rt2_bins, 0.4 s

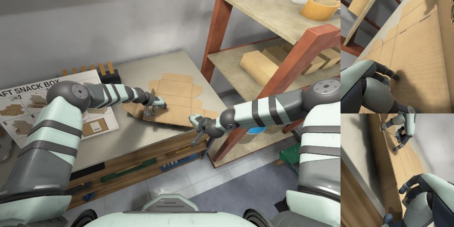R 482 -121 36, 12 -7 -99, 89 45 8, 29, tips 13 11 90, 13 67 91, 5 37 63, -9 34 56. L 598 56 14, 1 0 -100, -53 85 -1, 42, tips 12 -1 105, 12 -74 106, 5 -37 55, -9 -35 49. Base. Head 0 55. Camera 124 -1 670, 57 0 -82, 0 -100 0

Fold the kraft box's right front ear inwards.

0 160 126 120 151 124 158 165 128 128 128 128 128 128 128 128 128 128 128 128 128 128 128 128 128 128 113 128 129 128 128 127 128 128 128 131 128 129 130 128 128 128 128 128
